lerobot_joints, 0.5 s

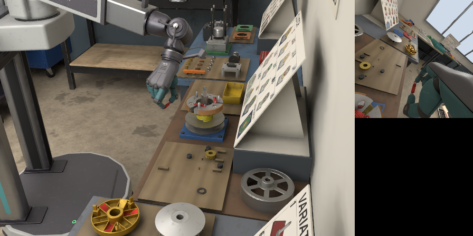R joints 28 78 123 -40 -82 101, 522 -391 121, -1 -6 -100, -52 -85 5, 14, tips 17 23 104, 17 72 105, 7 33 70, -8 29 64, -17 31 57. Torso joints 702. Base. Camera 573 -1399 660, -2 87 -50, 100 0 -4
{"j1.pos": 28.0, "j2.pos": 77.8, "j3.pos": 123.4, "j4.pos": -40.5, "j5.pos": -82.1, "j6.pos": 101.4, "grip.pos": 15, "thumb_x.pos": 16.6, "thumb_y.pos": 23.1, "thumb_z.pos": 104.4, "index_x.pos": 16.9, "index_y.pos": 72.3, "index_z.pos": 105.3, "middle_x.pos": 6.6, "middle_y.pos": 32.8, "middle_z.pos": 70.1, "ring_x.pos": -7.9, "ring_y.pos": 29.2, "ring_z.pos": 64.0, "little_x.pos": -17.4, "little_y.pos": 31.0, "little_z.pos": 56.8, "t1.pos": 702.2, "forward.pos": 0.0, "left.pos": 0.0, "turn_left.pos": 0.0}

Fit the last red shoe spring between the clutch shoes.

{"j1.pos": 19.5, "j2.pos": 80.1, "j3.pos": 217.5, "j4.pos": -32.2, "j5.pos": -103.7, "j6.pos": 125.5, "grip.pos": 1, "thumb_x.pos": 16.9, "thumb_y.pos": 28.1, "thumb_z.pos": 103.2, "index_x.pos": 17.9, "index_y.pos": 66.5, "index_z.pos": 103.2, "middle_x.pos": 6.6, "middle_y.pos": 32.8, "middle_z.pos": 70.6, "ring_x.pos": -8.1, "ring_y.pos": 29.4, "ring_z.pos": 63.3, "little_x.pos": -15.9, "little_y.pos": 31.0, "little_z.pos": 58.1, "t1.pos": 702.2, "forward.pos": 0.0, "left.pos": 0.1, "turn_left.pos": 0.0}
